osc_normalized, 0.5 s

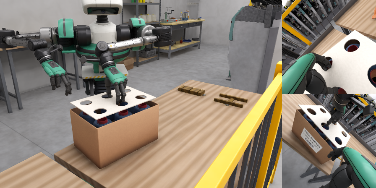R 398 -233 229, 0 -1 -100, 73 69 -1, 84, tips 15 -3 124, 24 96 126, 6 96 126, -10 40 66, -21 39 59. L 533 -4 216, -1 0 -100, -87 -49 0, 49, tips 15 -11 124, 23 -76 125, 6 -76 125, -10 -43 56, -22 -42 51. Base. Camera 1441 -106 597, -90 22 -37, 23 97 0

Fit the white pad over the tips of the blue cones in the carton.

[0.000, 0.000, 0.000, 0.000, 0.000, 0.000, -0.75, 0.000, 0.000, 0.000, 0.000, 0.000, 0.000, 0.000, 0.000, 0.000, 0.000, 0.000, 0.000, 0.000, 0.000, 0.000, 0.028, 0.020, -0.048, 0.000, 0.000, 0.000, 0.28, 0.000, 0.000, 0.000, 0.000, 0.000, 0.000, 0.000, 0.000, 0.000, 0.000, 0.000, 0.000, 0.000, 0.000, 0.000, 0.000, 0.000, 0.000]
